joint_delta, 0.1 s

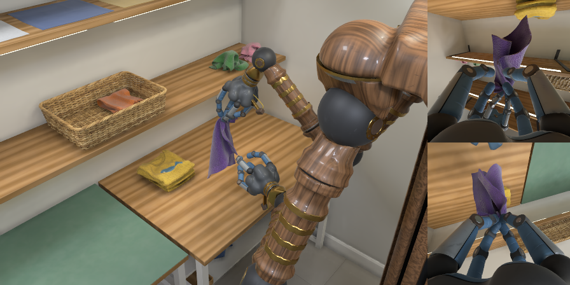R joints -12 20 -2 117 4 -107 -19, 711 -79 419, 47 17 -86, 70 52 49, 7, tips 0 -12 180, 13 1 180, -3 15 179, -5 0 176. L joints 77 27 -141 103 -78 -43 54, 592 -58 268, 93 -37 -5, 23 67 -71, 34, tips 0 27 179, 26 0 179, 0 -27 179, -26 0 179. Torso joints 580. Base. Camera -210 918 1196, 59 -59 -55, -72 -69 -3

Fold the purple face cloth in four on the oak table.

R500500500500500500500494t500534474i453499460m503457464r536500467 L500500500500500500500501t500500500i500500500m500500500r500500500 B500500500
